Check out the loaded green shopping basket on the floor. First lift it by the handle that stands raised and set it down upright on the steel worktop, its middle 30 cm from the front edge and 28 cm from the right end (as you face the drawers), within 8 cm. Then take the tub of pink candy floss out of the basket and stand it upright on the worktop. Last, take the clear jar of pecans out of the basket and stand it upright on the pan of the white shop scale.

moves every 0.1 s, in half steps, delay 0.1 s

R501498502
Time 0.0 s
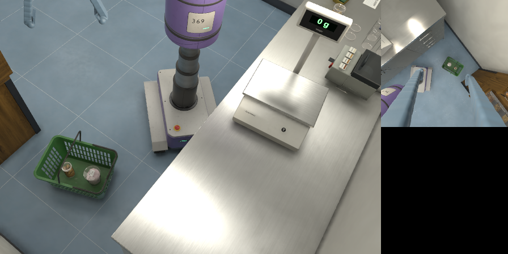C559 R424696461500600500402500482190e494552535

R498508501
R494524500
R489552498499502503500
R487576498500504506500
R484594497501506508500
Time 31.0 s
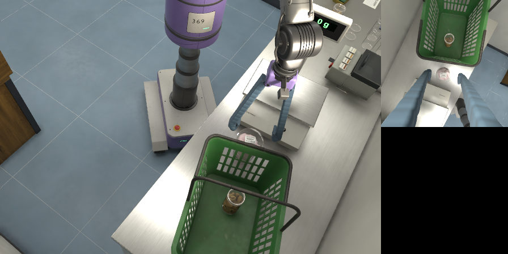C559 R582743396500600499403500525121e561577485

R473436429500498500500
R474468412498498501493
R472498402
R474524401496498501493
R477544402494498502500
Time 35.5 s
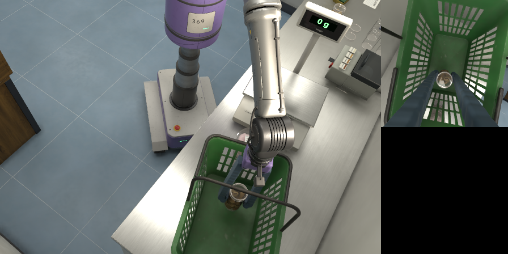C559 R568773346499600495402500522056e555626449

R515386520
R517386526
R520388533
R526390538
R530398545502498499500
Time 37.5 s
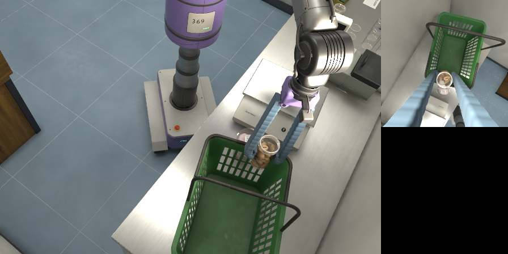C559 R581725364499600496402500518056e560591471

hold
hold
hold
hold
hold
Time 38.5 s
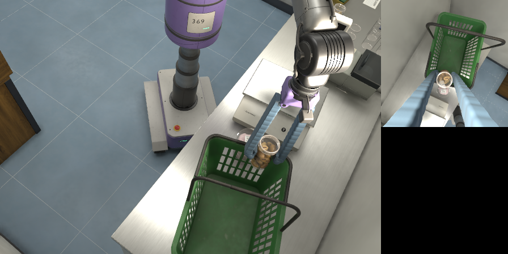C559 R581725364499600496402500518056e560591471

hold
hold
hold
hold
hold
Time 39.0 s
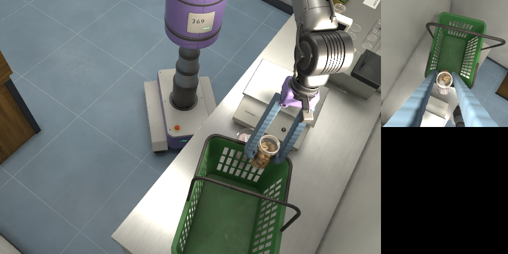C559 R581725364499600496402500518056e560591471

hold
hold
hold
hold
hold
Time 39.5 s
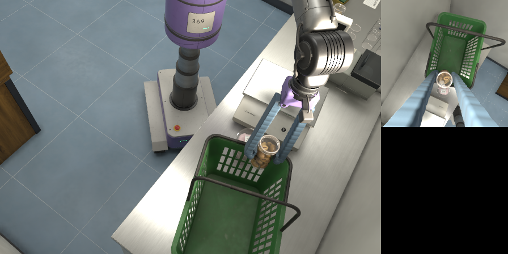C559 R581725364499600496402500518056e560591471

hold
hold
hold
hold
hold
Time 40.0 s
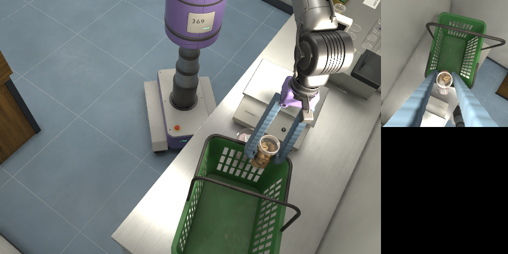C559 R581725364499600496402500518056e560591471

hold
hold
hold
hold
hold
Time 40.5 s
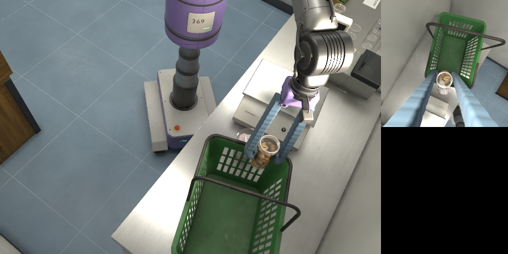C559 R581725364499600496402500518056e560591471

hold
hold
hold
hold
hold
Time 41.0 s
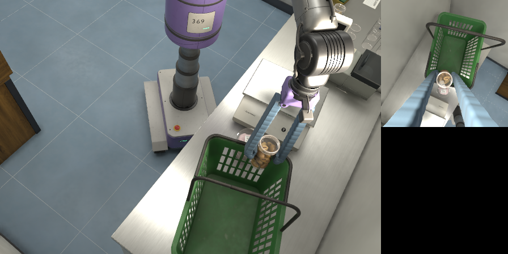C559 R581725364499600496402500518056e560591471

hold
hold
hold
hold
hold
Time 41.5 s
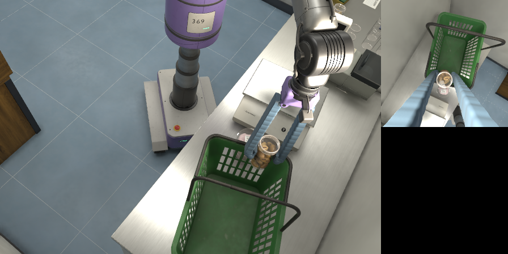C559 R581725364499600496402500518056e560591471

hold
hold
hold
hold
hold
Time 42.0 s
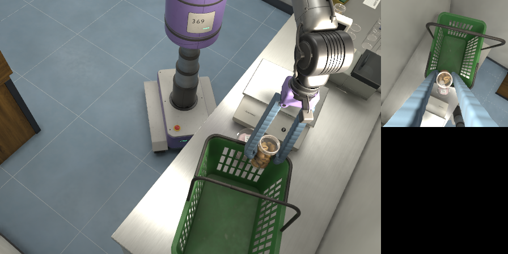C559 R581725364499600496402500518056e560591471

hold
hold
hold
hold
hold
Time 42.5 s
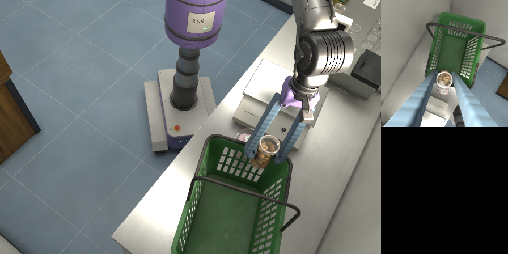C559 R581725364499600496402500518056e560591471

hold
hold
hold
hold
hold
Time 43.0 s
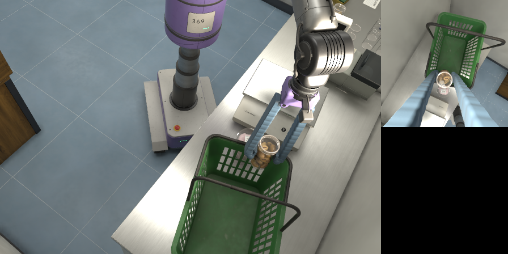C559 R581725364499600496402500518056e560591471

hold
hold
hold
hold
hold
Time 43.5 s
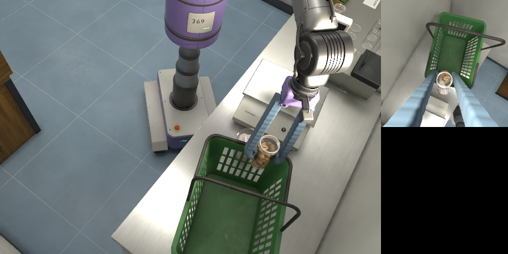C559 R581725364499600496402500518056e560591471

hold
hold
hold
hold
hold
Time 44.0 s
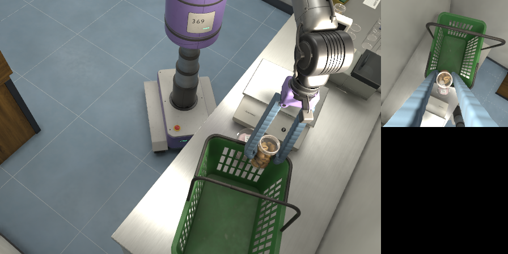C559 R581725364499600496402500518056e560591471

hold
hold
hold
hold
hold
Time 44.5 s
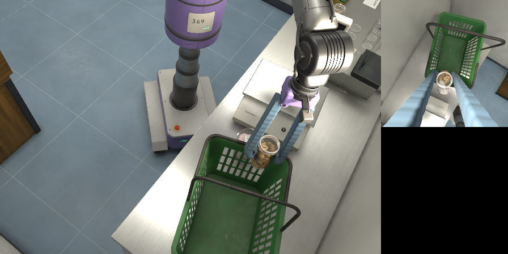C559 R581725364499600496402500518056e560591471

hold
hold
hold
hold
hold
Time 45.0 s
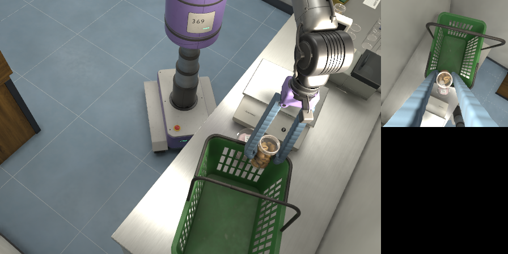C559 R581725364499600496402500518056e560591471

hold
hold
hold
hold
hold
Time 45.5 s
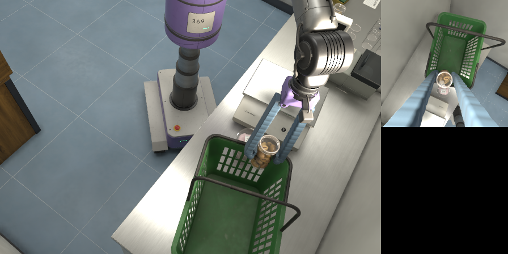C559 R581725364499600496402500518056e560591471

hold
hold
hold
hold
hold
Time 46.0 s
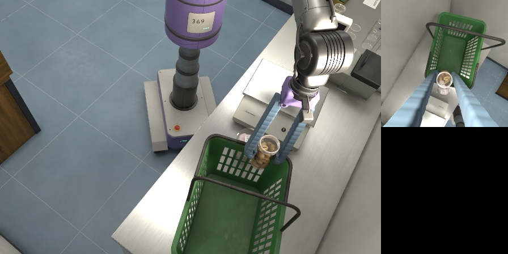C559 R581725364499600496402500518056e560591471

hold
hold
hold
hold
hold
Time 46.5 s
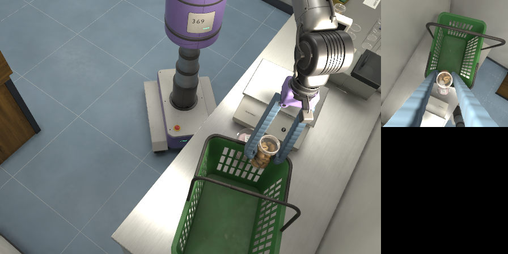C559 R581725364499600496402500518056e560591471

hold
hold
hold
hold
hold
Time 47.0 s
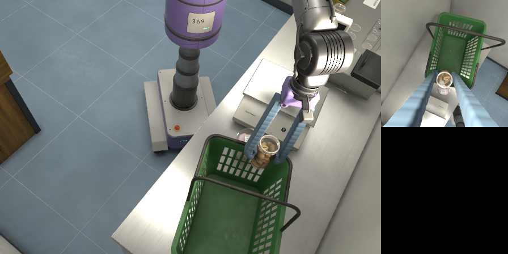C559 R581725364499600496402500518056e560591471

hold
hold
hold
hold
hold
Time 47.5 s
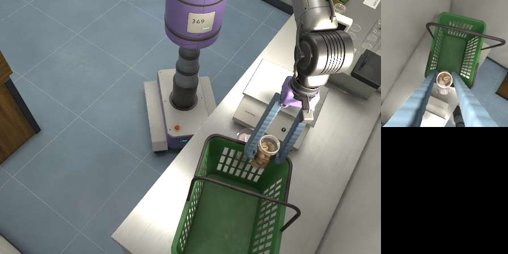C559 R581725364499600496402500518056e560591471

hold
hold
hold
hold
hold
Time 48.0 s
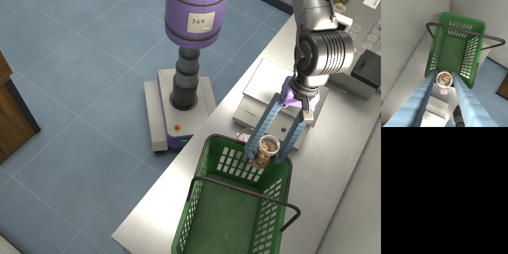C559 R581725364499600496402500518056e560591471

hold
hold
hold
hold
hold
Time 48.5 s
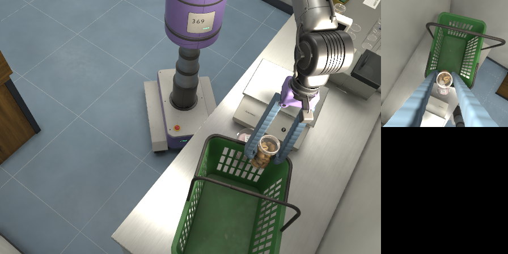C559 R581725364499600496402500518056e560591471

hold
hold
hold
hold
hold
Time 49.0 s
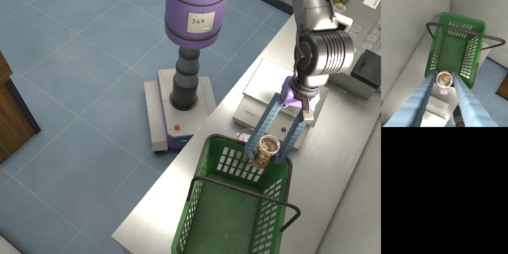C559 R581725364499600496402500518056e560591471

hold
hold
hold
hold
hold
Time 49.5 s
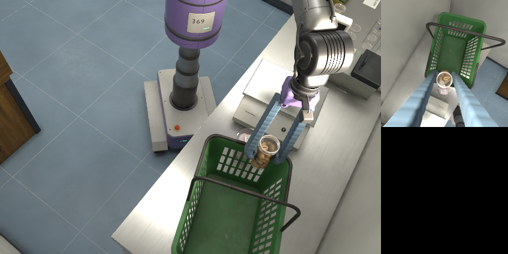C559 R581725364499600496402500518056e560591471

hold
hold
hold
hold
hold
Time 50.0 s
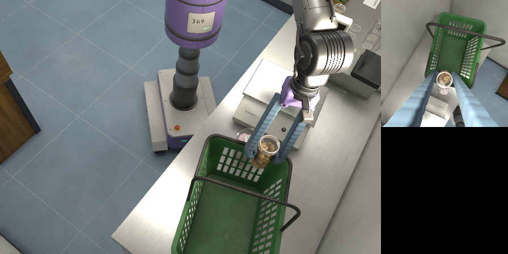C559 R581725364499600496402500518056e560591471

hold
hold
R507486514500498500500
R515478531500496500500
R528474556500492500500
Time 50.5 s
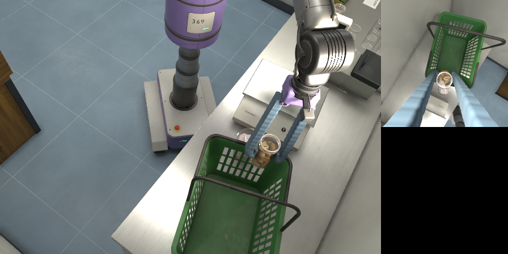C559 R582724365499600496401500517056e560590472

R539476576500488500500
R545490588500484500500
R548504596502480499500
R546514596502478499500
R543520595502476499500
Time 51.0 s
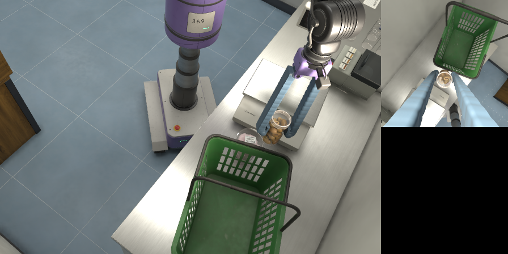C559 R593722387500600494400500503056e564576487

R546526596504474499500
R546530596504474499500
R545532593504476501500
R543534593503476501500
R545532593502476499500
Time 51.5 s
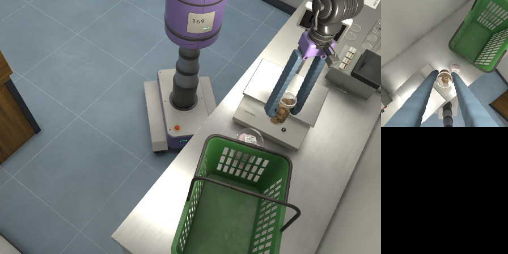C559 R605731411500600494402499480056e569566501

R543534593504478499500
R543534593504480499500
R545536593504482499500
R545534593504488499500
R542534591504492499500
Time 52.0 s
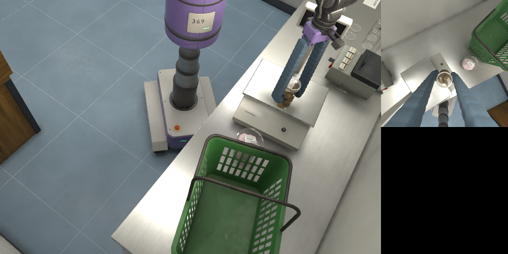C559 R617742436501600495408499461056e575562510

R541540589
R540546586
R534550573
R525550555
R513542531
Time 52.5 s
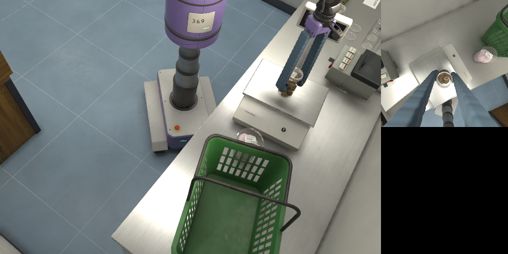C559 R627754458501600495409499459056e584562516

R503530514
R501516504
R501506504
hold
hold
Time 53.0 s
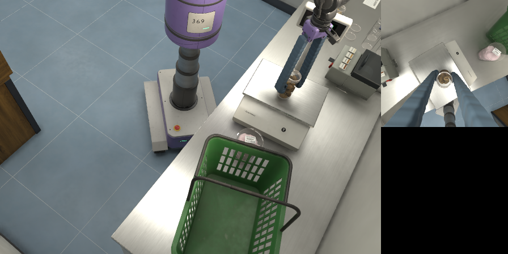C559 R629761461502600496409500459056e589566514

hold
hold
hold
hold
hold
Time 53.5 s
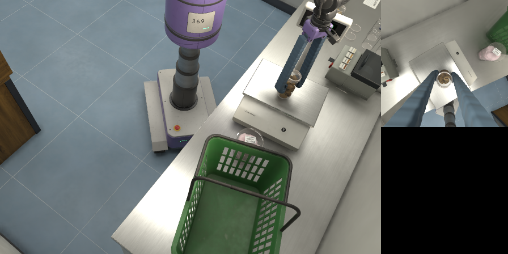C559 R629761461502600496409500459056e589566514

hold
hold
hold
hold
hold
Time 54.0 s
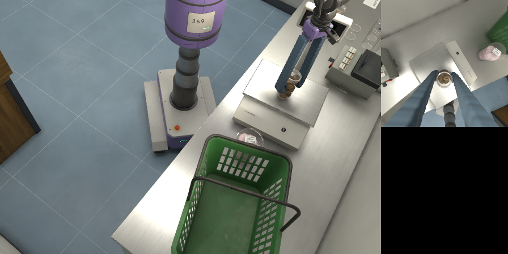C559 R629761461502600496409500459056e589566514

hold
hold
hold
hold
hold
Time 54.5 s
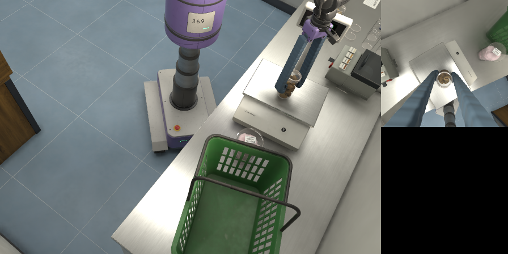C559 R629761461502600496409500459056e589566514

hold
hold
hold
hold
hold
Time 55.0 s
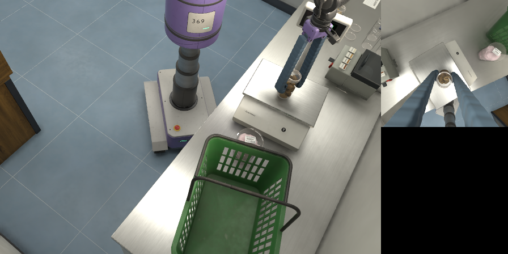C559 R629761461502600496409500459056e589566514

hold
hold
hold
hold
hold
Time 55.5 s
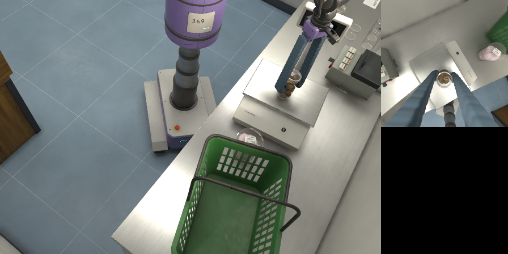C559 R629761461502600496409500459056e589566514

hold
hold
hold
hold
hold
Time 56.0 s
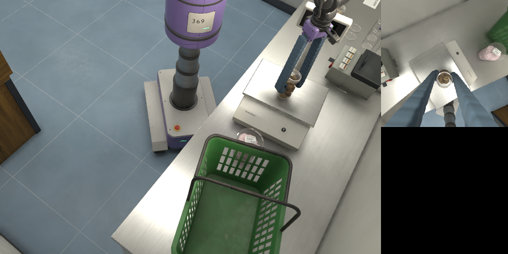C559 R629761461502600496409500459056e589566514

hold
hold
hold
hold
hold
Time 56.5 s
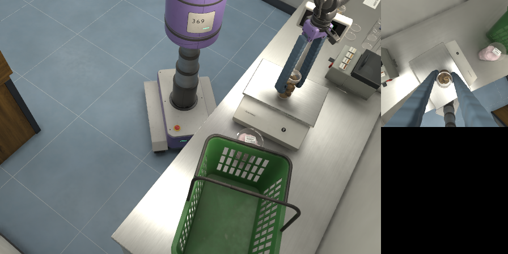C559 R629761461502600496409500459056e589566514

hold
hold
hold
hold
hold
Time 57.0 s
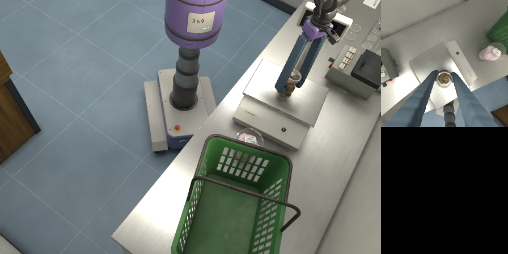C559 R629761461502600496409500459056e589566514

hold
hold
hold
hold
hold
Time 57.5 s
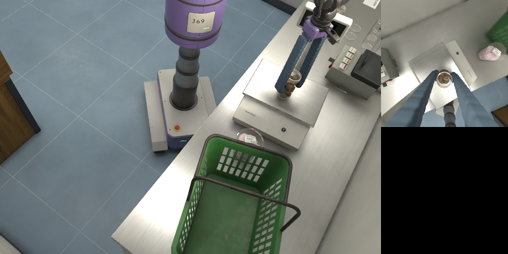C559 R629761461502600496409500459056e589566514

hold
hold
hold
hold
hold
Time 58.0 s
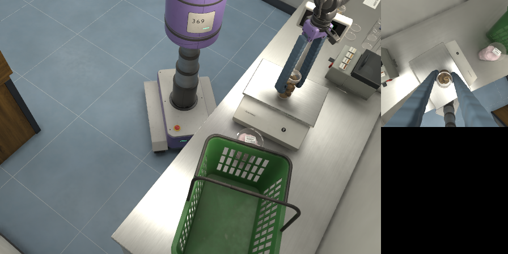C559 R629761461502600496409500459056e589566513

hold
hold
hold
R498500501500500500536
hold
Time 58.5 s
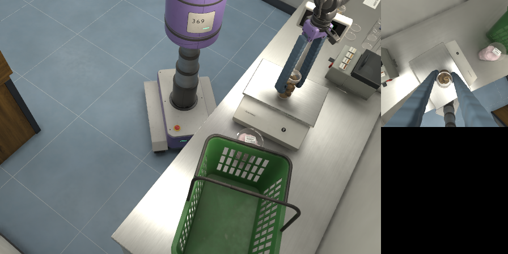C559 R629761461502600496409500459056e589566513

hold
hold
R501494502
R501482502
R499466503500500500505
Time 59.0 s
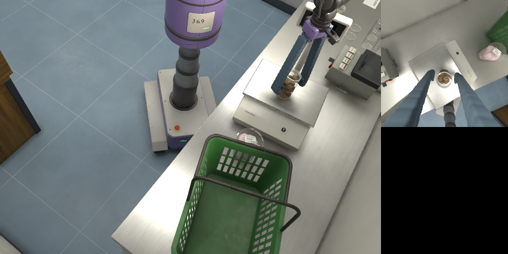C559 R629761461502600496409500459092e589566513

R499440503
R499418503500500500508
R493404498
R490400491500500500512
R487402481
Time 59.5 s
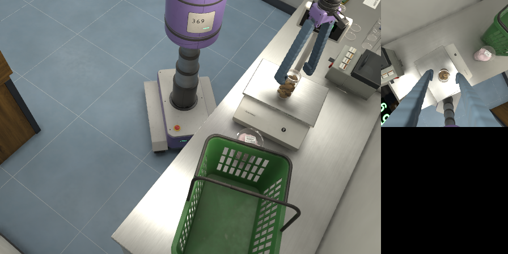C559 R628742460502600496409500459110e581558522

R484412478501500502505
R487432481
R491456486
R495476491
hold
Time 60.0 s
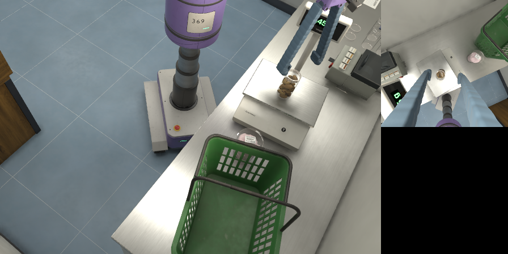C559 R625724455502600496409500459122e573552530

hold
hold
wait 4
R498498501
hold
hold
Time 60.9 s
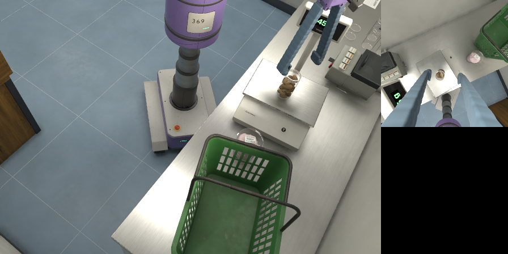C559 R624724455501600496409500459122e572552530

R501498502
hold
hold
hold
hold
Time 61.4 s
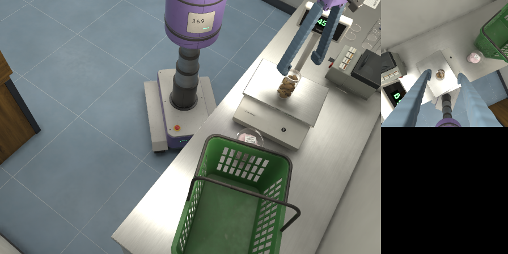C559 R625724455501600496409500459122e573552530

hold
hold
hold
hold
hold
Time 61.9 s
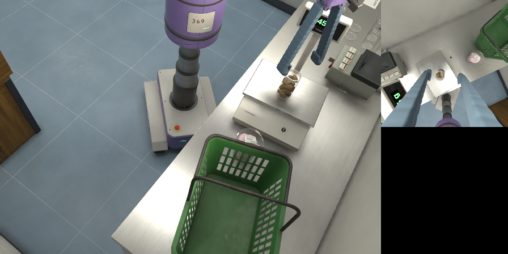C559 R625724455501600496409500459122e573552530

done
